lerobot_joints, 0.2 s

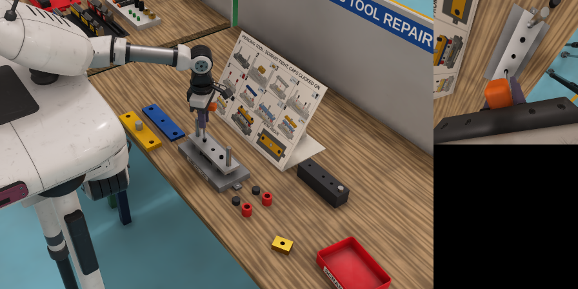R joints -84 112 91 116 71 79 -159, 641 177 144, 2 -1 -100, -77 -63 -1, 21. Torso joints 665. Base. Camera -26 -871 1140, 42 62 -66, 82 -57 -1
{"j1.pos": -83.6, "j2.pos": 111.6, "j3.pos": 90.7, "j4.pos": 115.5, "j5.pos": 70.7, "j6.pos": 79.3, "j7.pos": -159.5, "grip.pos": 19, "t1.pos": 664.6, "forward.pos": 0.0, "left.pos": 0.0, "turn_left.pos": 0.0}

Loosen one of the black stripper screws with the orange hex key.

{"j1.pos": -83.5, "j2.pos": 111.4, "j3.pos": 88.9, "j4.pos": 114.8, "j5.pos": 70.0, "j6.pos": 81.2, "j7.pos": -150.9, "grip.pos": 0, "t1.pos": 664.6, "forward.pos": 0.0, "left.pos": 0.0, "turn_left.pos": 0.0}
